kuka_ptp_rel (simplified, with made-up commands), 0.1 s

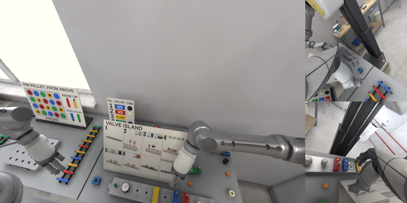R joints 53 47 -77 130 93 -68 -63, 335 -75 145, -1 1 -100, -86 51 1, 74, tips 11 6 134, 26 96 135, 6 96 136, -11 43 71. L joints 58 111 -98 129 130 -52 -112, 257 463 202, 0 0 -100, 36 93 0, 45, tips 14 -20 134, 26 -81 136, 6 -81 135, -11 -44 71. Torso joints 914. Base. Head 11 43. Camera 136 17 767, 72 13 -69, 18 -98 0

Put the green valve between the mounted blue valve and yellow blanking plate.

R: PTP_REL {A1 -0.79, A2 3.44, A3 1.04, A4 -0.61, A5 0.96, A6 2.70, A7 1.08}
R: GRIP(73.9)
L: PTP_REL {A1 -0.03, A2 -0.06, A3 -0.03, A4 -0.07, A5 0.02, A6 0.02, A7 -0.06}
